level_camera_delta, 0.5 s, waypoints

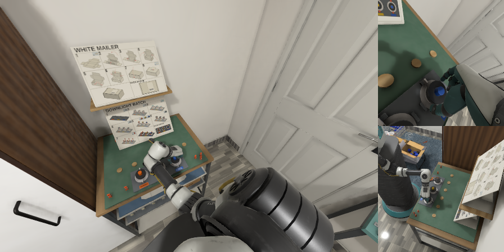R -88 696 464, 0 100 0, 70 1 72, 43, tips 15 7 124, 15 86 125, 7 44 70, -10 40 61, -22 40 55. Base. Head -43 42. Camera 753, 0 67 74, 100 0 0

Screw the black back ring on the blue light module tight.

R499501501500385500499t500501500i500500500m500500503r500500503l501499504 B500500500
